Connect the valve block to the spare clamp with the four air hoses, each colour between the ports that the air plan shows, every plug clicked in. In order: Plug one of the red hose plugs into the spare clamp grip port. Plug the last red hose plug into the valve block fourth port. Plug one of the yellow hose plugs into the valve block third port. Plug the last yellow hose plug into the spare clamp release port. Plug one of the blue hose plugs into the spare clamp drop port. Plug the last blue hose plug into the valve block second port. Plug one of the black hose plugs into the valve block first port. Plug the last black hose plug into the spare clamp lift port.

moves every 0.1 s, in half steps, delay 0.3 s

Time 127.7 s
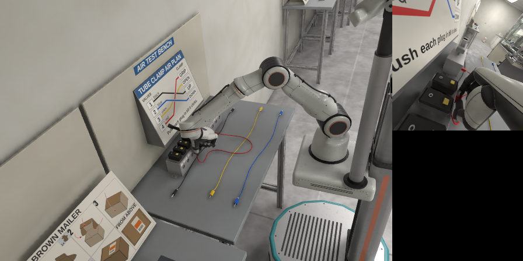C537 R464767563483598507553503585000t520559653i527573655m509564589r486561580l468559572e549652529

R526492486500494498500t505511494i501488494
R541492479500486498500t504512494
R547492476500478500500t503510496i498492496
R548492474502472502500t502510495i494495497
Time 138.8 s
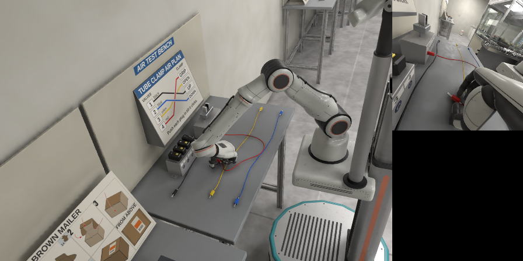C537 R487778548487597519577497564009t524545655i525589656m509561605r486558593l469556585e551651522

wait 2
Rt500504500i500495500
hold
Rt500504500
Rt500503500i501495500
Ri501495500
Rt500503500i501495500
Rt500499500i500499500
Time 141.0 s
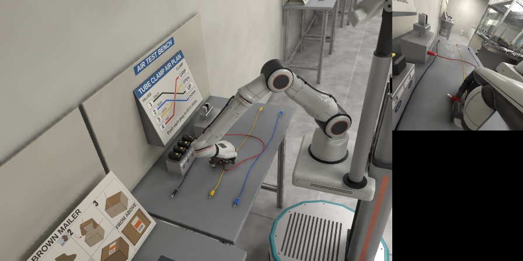C537 R487778548487597519577497564000t524550654i526580656m509563596r486558585l470557578e551651522

R495444509498488500500i501497499
R489446520498478502500t501504499i501496499m500500501
R482458527499468504500t501505498i501495498m500500499r500501499l501500499
R476482528499464504500t501506498i501494498
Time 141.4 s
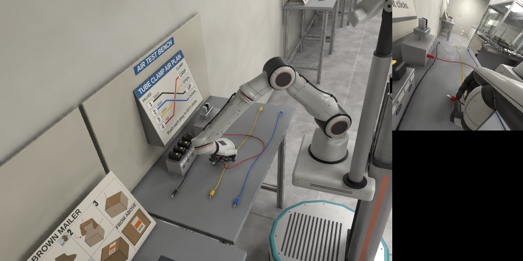C537 R488774548487597519576498565000t524551653i526579656m509562596r486558586l470557578e554648522

R474502525499464504500t501507497i501493497m500500498r500501498
R477516520501472504500m500500498l500501499
R484516513501482504500t501509496i501492496r500501498l500501498
R493510505501490504500m500500498
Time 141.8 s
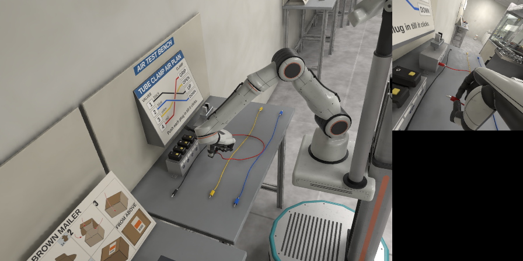C537 R483764553481597513559501580000t525552654i526579656m509562596r486559586l469557578e561642524

R500502502
Rt502510495i502490495m500501497r500501498l501501498
Rt501507497i501493497m500501497r500501497l501501497
R500498502t501506498i501495498m500501497r500501497l500501497
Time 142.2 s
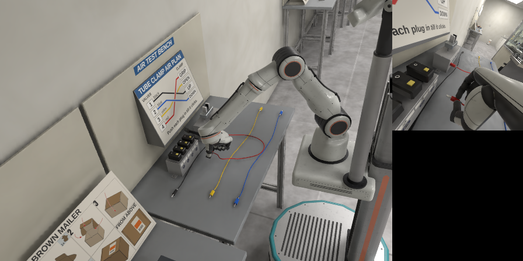C537 R479768556478597510546502589000t524552654i526579657m509562594r486560584l469558576e562641525

R493498505i501495497m500501498r499501497
R483498511
R470498517t501506497m500500499
R463498520
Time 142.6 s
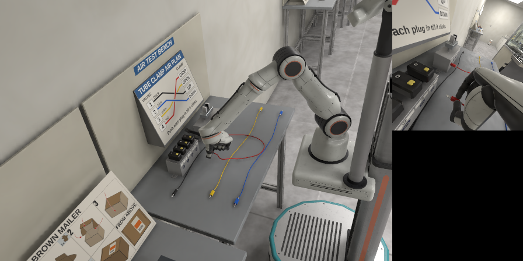C537 R479767556477597510546502589000t524552655i526579657m509564591r486560581l469559573e562641525

R463498520
R468500517t501508497i501493497
R480498511t501509496i501492496
R491496506t501508496i501493496
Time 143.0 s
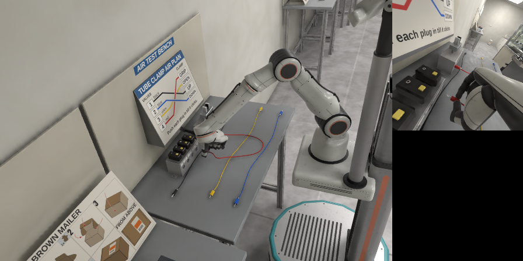C537 R472767559477597510546502589000t525552655i526579657m509564589r485561579l469559572e558644526

R496496503t501506497i501494497m500500499
hold
Rt502507496i502493496
Rt502509496i502492496
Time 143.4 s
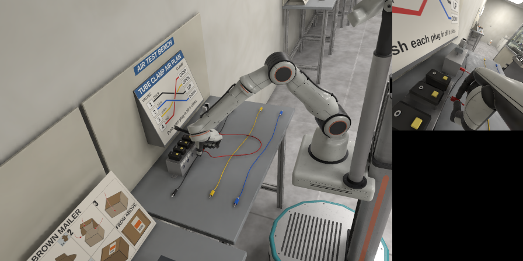C537 R467767562478597510546502589000t524552655i526579657m509564589r485561579l469559572e555647527

Rt502510495i502491495m500500501
R500498502t502513494i502488493
R495498505500502500500t503520490i503482489
R487498508t503521489i503481488
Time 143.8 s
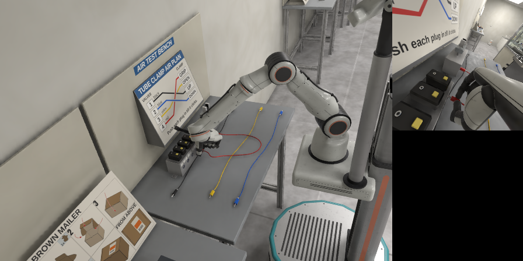C537 R467767562477597510546502589000t524552655i527579657m510564588r485561579l469559572e555647527

R483498511500502500500t504521489i504480488
R483498511498504500500t504521488i503479487
R481496509
R481498509500502502500
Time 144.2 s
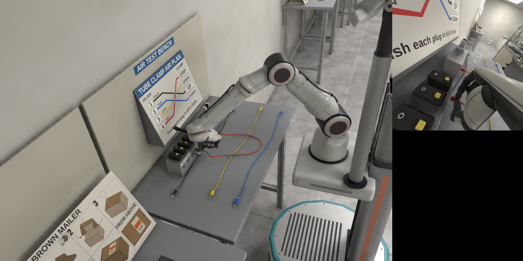C537 R466767562477597510547502588000t524553655i527579657m509564589r485561579l469559572e554648528

R482498511
R485498508
hold
hold
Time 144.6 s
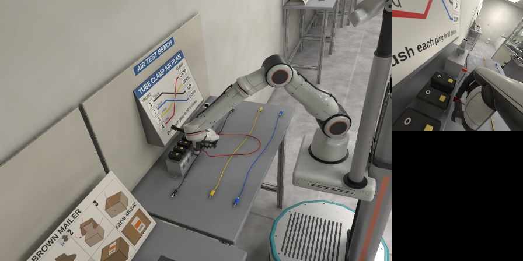C537 R464768563478597511550502587000t522553654i526579657m509564589r485561579l469559572e552649528

R493498505t505518491i503481489
R498498502t505515492i503483490
R502498500t504514493i501485491
R506496499t503513494i499486492
Rt504512494
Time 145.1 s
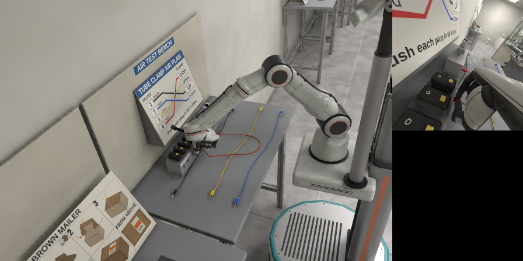C537 R464768563477597511550502587000t522553654i527579657m509564589r485561579l469559572e552650528

R508498499t504511495i502489494
Ri502488493
hold
Rt503508496i502491495
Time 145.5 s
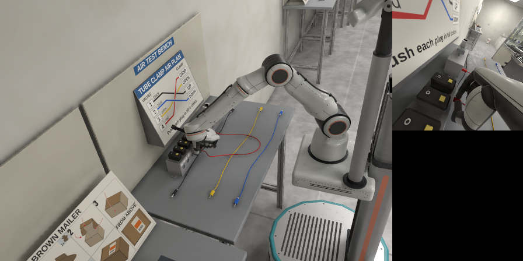C537 R464767563477597511549502587000t522553655i526579657m509564589r485561579l469559572e552649528

Rt501503499i501497499
R504500499t500499500i500501500
hold
R502500502t499498500i499502500
Rt499497500i499503500
Rt500493500i499507499m500499502r500499502l500499502
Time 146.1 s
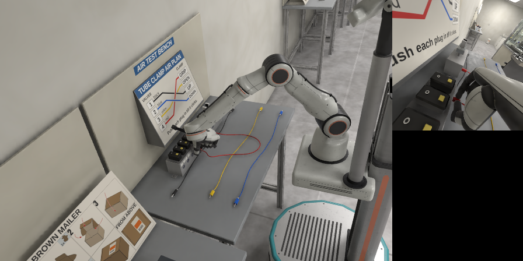C537 R464767563477597510549502587000t523552655i526579658m509564589r485561579l469559572e552649528

Rt501490500i499511499m500499508
Rt502493500i499508499m500497510r500497508l501497507
Rm499498510r500498506l501499504
Rt501500500m499500508l502498507
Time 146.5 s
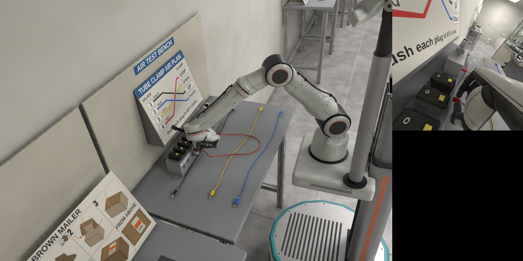C537 R464768563477597510549502587006t522547655i525585657m510563591r485560581l468559573e552649528

R502494500r500500503l501499506
R504484499r500500503
R508472497i500499500m500500502r500500503
R515464479500492500500r500500503l501500501
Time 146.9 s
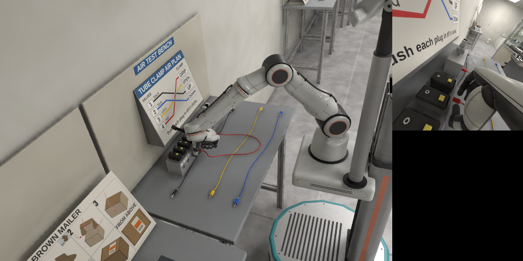C537 R464767563477597510549502587013t524542655i524592656m509561603r485558587l469556580e552649528

R520460460500482500500r500500503l501500501
R523470442502472500500
R521482432502466500500r500499502
R520490426502464500500
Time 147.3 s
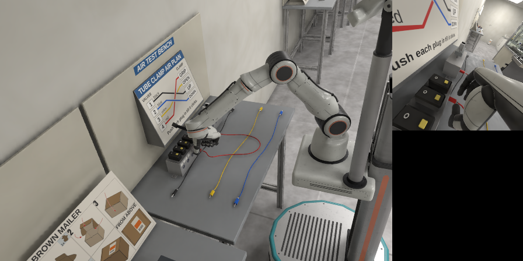C537 R466762560477597509545502589013t524542655i524592657m509561605r486558592l470555584e556646527

R520492424500462498500
R520496426500462498500
R520500426500462500500
R519504426500462500500
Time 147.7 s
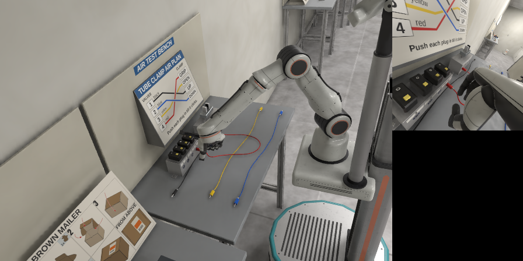C537 R470758544475597505521500598013t524542655i524592657m509561605r486557594l470555585e566639523

R519504426500462500500
R519508428500462498500
R519512430500462498500
R517516430498462500500
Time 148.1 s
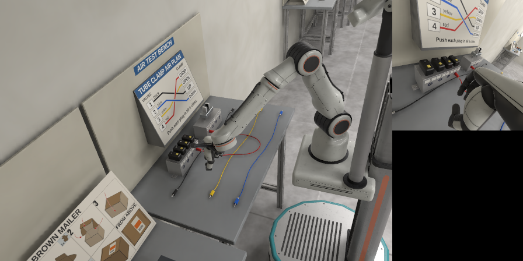C537 R473759529475597500495499600013t524542655i524592657m509561605r486557594l470555585e574635519

R516518433498462500500
R516520439500462498500
R514524449500462498500
R509532466498462500500
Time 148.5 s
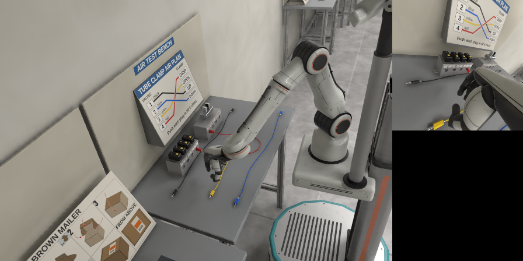C537 R477761512477597494467498594013t524542655i524592657m509561605r486557594l470555585e579634517

R504538485498466500500
R501532496500474500500
R502522502500482500500
R503510504498490500500
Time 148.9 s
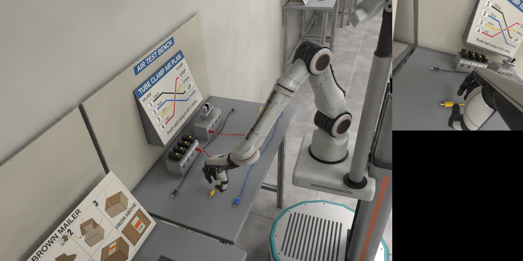C537 R479767500480597489441497581013t524542655i524592657m509561605r486557594l470555585e580633515

hold
hold
hold
hold
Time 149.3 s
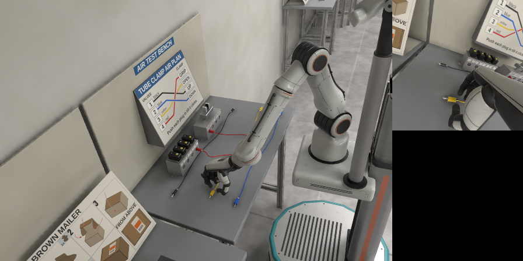C537 R479773499483598486429498571013t524542655i524592657m509561605r486557594l470555585e578634516

hold
R494504503
R488510504
R490518502
R496520499500500502500
R500516500
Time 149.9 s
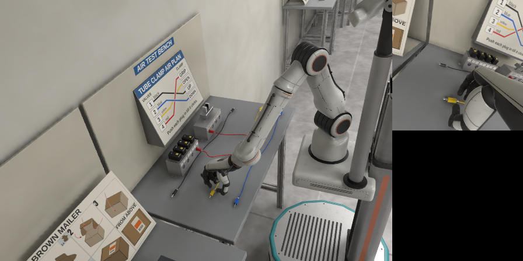C537 R478774500483597486430498571013t524542655i524592657m509561605r486557594l470555585e578634515

R500510500
hold
hold
Rt500502500i500497500
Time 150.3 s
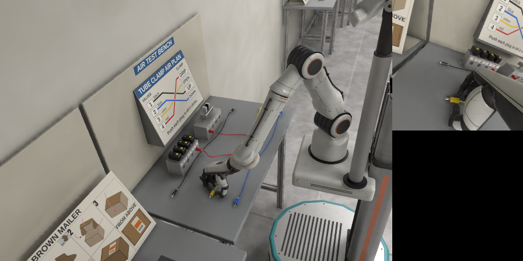C537 R477777500482597486430497571013t524542655i524592657m509561605r486557594l470555585e574636514

Rt500504500i500495500
Ri501495500
Ri501495500
Rt500502501i501495500
Rt500502501i500495500
Rt500503501i500495500
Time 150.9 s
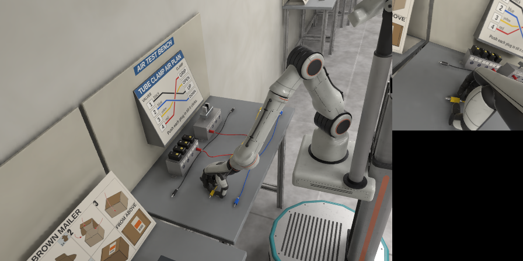C537 R477778500482597486430497571008t524545654i525588657m509561605r486557594l470555585e573637514

Rt500503500i500495500
Rt500504500i501494500
Rt500500499i500499499
Rt500502499i500497498m500501498r500501498l500500499
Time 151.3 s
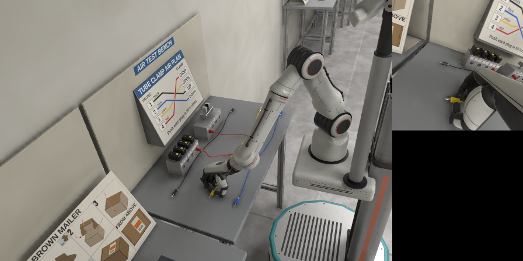C537 R477778500482597486430497571003t524547655i526583657m509561605r486557594l470555585e574636514

Rt500503498i500497497m500500496r500500496l501500496
Rt500504499i501496498m500500495r500500496
Rm500500495r500500496l501501496
Rm500500496r500501496l500501497
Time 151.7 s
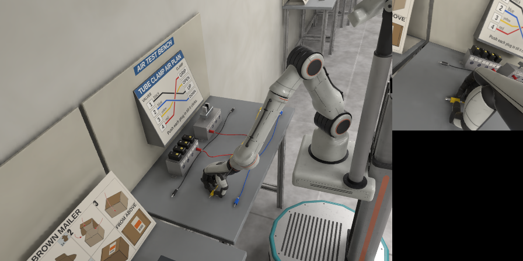C537 R477778500482597486430497571002t525548654i526580657m509562604r486557593l470555584e573637514

Rm500500496l500501497
Rr500501497l500501498
R502496502r500501498
R502488502m500500501r500501500
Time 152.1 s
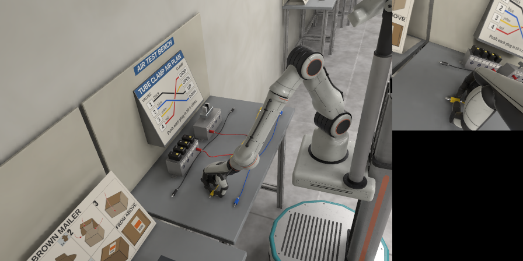C537 R477778500482597486430497571001t525549654i526580656m509562598r486557587l470556579e573637514

R503476504l501500501
R504460512500506500500t500503499i500497499
R503448522500514500500t500504499i500496499m500501499r500500499l501500500
R502452536500524500500m500501497r500501497l500501497
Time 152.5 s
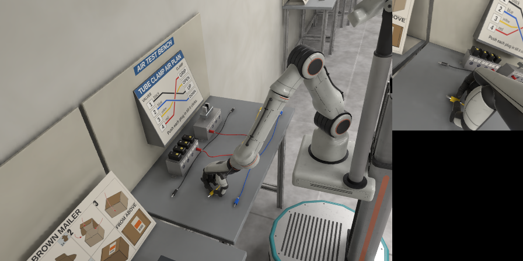C537 R477776500482597486430497571000t525550654i526579656m509562597r486558586l469557578e574636514

R502462548498532500500t501505498i501494498m500501496r500501496
R505470554498536500500t501506498i501493497m500501496l500501497
R505476556500538500500t501507498r499501498
R503480556500538500500t501508497i502492496m500500499
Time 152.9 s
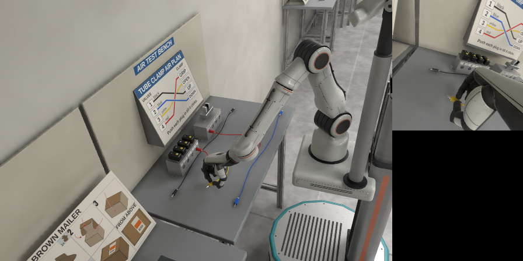C537 R477767506480597488440497580000t525551654i526578657m509563595r486559584l469558576e580633517

R503484556500540498500t501509497i502491496
R503488558500540500500t501509496
R503494556500538500500t500510496i501490495
R503498558500538500500t501511495
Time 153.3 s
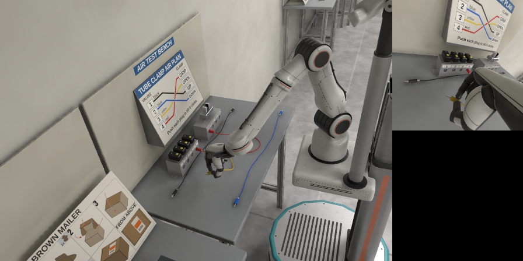C537 R478762518477597493465499594000t525551654i526578657m509563592r486560582l469559574e581632519

R503500558500538500500i502489494m500500499r500501499
R501504557500538500500
R498508553500538500500t501512494i502488493m500501498r500501498l500500499
R496510549500538500500
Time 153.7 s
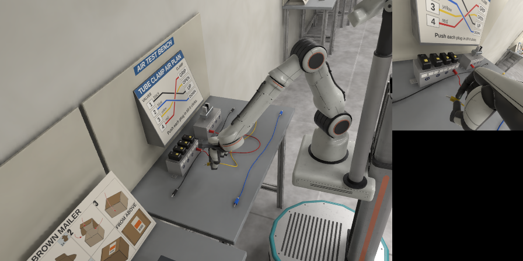C537 R478761529476597498490500599000t525551655i526578657m509563592r485560582l469559574e578634520

R492512540500538500500
R488518528500536500500m500500499r500501499l501501499
R485522519500534502500
R486518512500528502500
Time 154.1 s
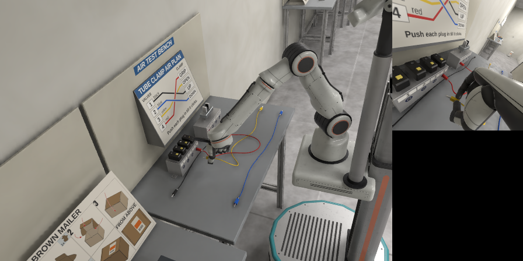C537 R478763542476597505522501597000t525551655i526578657m509564590r486561580l469559573e571637521

R489512508500518500500
R496504503500508500500
hold
Rt501511495
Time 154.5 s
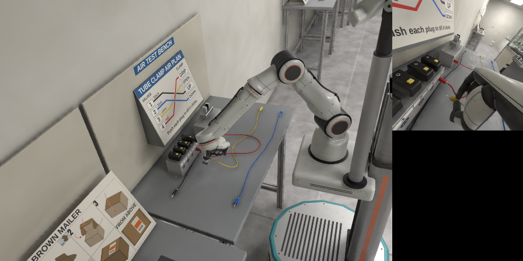C537 R474767546477597510544501590000t525551655i526578657m509564589r486561580l469560573e560643521

R502498502t500507497i501492496r499500499l500500499
R500498502t500506497i501493496
R491498506
R482496511498500500500
R470498517
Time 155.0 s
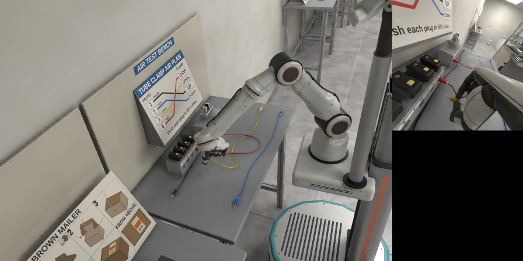C537 R474767546477597510546501589000t525551655i526578657m509564589r486561580l469560572e558644521

R465498522498500502500
R465498520
R470498517t501508497i502492496l501500500
R480496511t500507497i501493496
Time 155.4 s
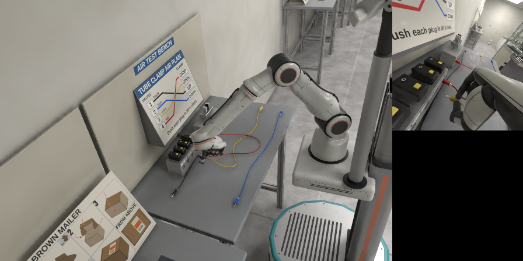C537 R470767548478597510546502589000t525551655i526578657m509564589r485561579l468560572e556646522

R489496508t500508497i501492496
Rt501509496i502490495
Rt501508497i502491496
Rt501509496i502490495
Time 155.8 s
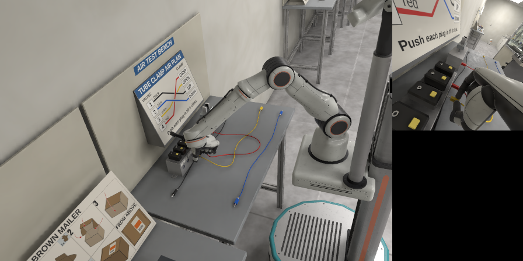C537 R463767551477597509546502589000t525551655i526578657m509564589r485561579l469560572e552649523

Rt501510495i502489494
R498498502t501514493i502486492l501499501
R492498503t503520489i504480487m500500501r500500501
R487498506500502500500t503522488i505479486
R481498509
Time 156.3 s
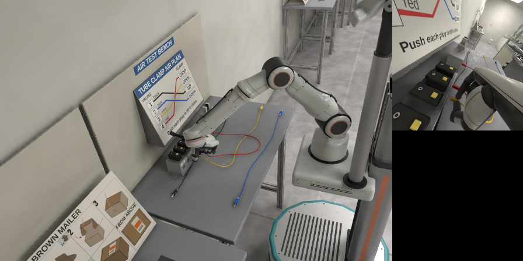C537 R462767552477597509546502589000t525551655i526577658m509564589r485561579l469560572e552650523

R482500511500502500500m500500499r500501499
R482498511500502502500
R479498509
R479498509498500502500
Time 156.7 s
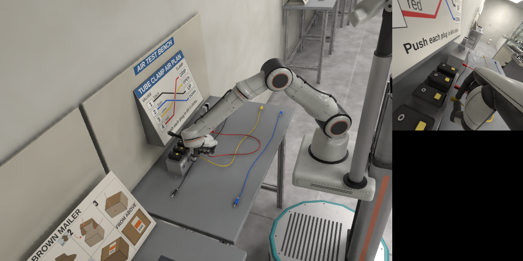C537 R461767552477597510547502588000t524552655i526577658m509564590r485561580l469559573e550651524

R480498511
hold
hold
hold
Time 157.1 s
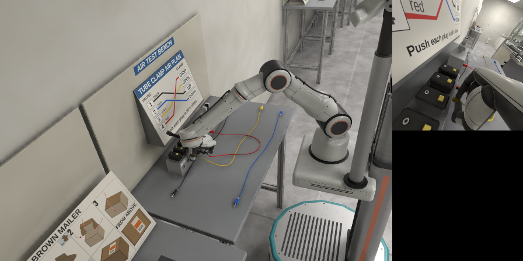C537 R459767553477597511549502587000t521552654i526578658m509564589r486561580l469559573e549653524

R492498503t506518491i504481488l500501499
R498498500t505516492i503483489
R504498499t505515493i503484490
R506498497t503513493i501485491
R502496498t501513494
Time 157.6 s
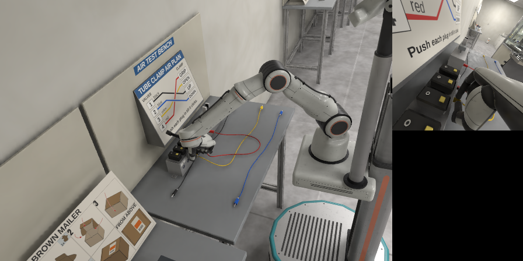C537 R459767553477597511550502587000t521552654i526578658m509564589r486561580l469559573e549653524

hold
Rt503511495i499486491
R506498499500500500500i501487492
hold
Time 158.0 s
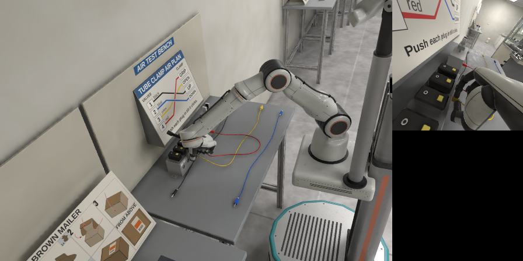C537 R459767553477597511550502587000t523552655i529578659m509564589r486561579l468560572e549652524

hold
R504498499t503508496i502491495
Rt501503499i501497499
Rt500499500i500501500
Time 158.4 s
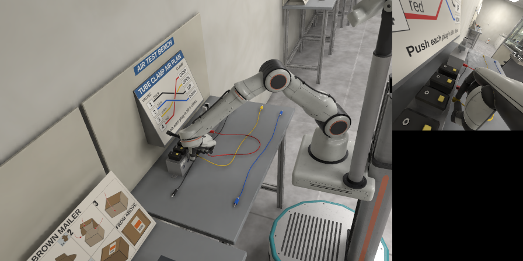C537 R459767553477597511549502587000t522552655i526578658m509564589r486561579l468560572e549652524

R502498500
Rt499498500i499502500
Rt500497500i500503500
Rt500494500i499507499m500499503r500499502l500499502
Rt501490500i498514498m500499508l502496504
Rt502493499i498516498m500497510r500497508l501499505
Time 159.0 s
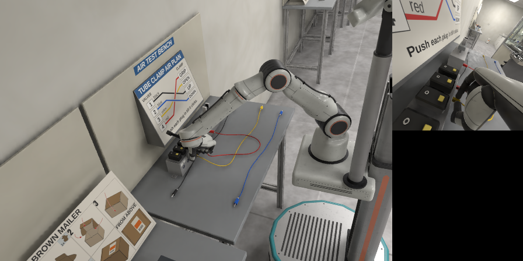C537 R459767553477597510549502587000t522551655i526579658m509564589r486561579l468560572e549652524

Rt501497500i498514500m500499510r500498505l501499506
Ri499510501m499500508r500498509l501499504
Rt500501500i499505501m499501506r500499507l500499502
R505498503i499503502r500499506l500500502
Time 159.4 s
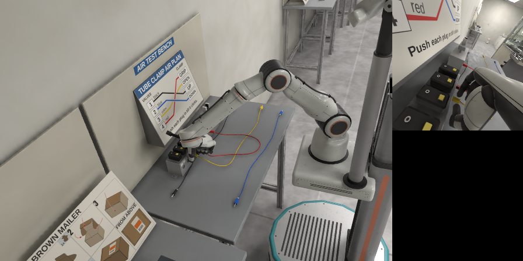C537 R459767552477597511549502587013t523542655i525589655m509562596r486560583l469557575e549652523

R509490503i499501502l500500502
R515478506498502500500i500500502l501500502
R527464516498506500500i500498501r500500501l501500502
R537458528500508500500i501495500l501500502
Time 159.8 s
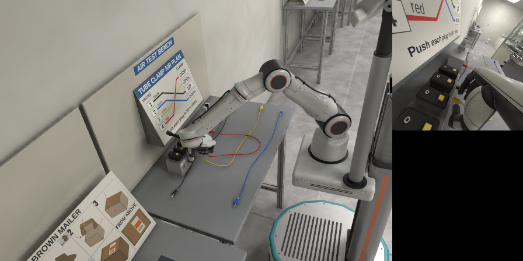C537 R459767552477597511549502587016t524542655i524596655m508562604r486557592l469556580e549652523

R545462539500512500500l500500502
R548470547500516498500i500496499l500499502
R551474555500518498500
R554476556500518498500l501499501
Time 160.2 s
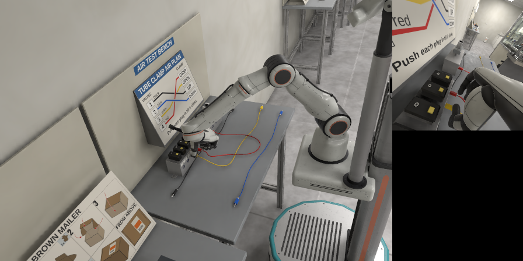C537 R464760556477597511552502585015t524542654i524595657m508562605r486557594l470556583e554647525

R556476558502518498500i500499500
R557476562502518498500
R557476562502520498500
R561478565502520498500
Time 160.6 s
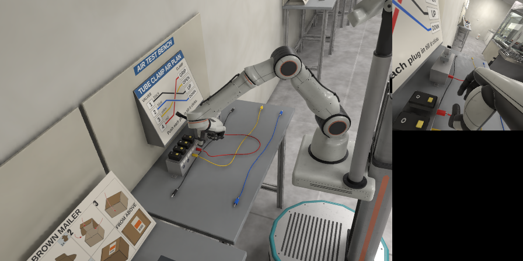C537 R475755567479597513562503578013t524542654i524592657m508562605r486557594l469555585e561642530

R563480567502520498500
R564484571502522498500
R564488571502524498500
R566492572502524498500
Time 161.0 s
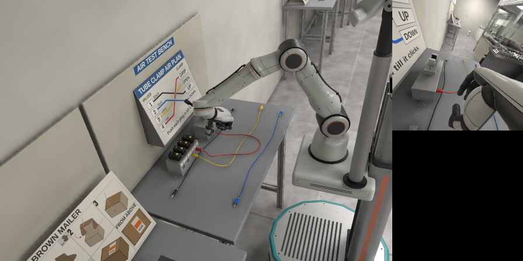C537 R488750581482597516573502569013t524542654i524592657m508562605r486557594l470555585e568638535

R569498574502524498500
R571502576502524498500
R571506578501524496500
R571512578501524496500
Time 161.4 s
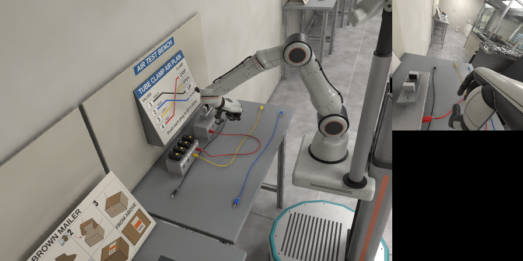C537 R502747596486597519583502555013t524542654i524592657m508562605r486557594l470555585e573635540

R569518578502524498500
R569522578502524498500
R569526578502524498500
R569530576502524498500
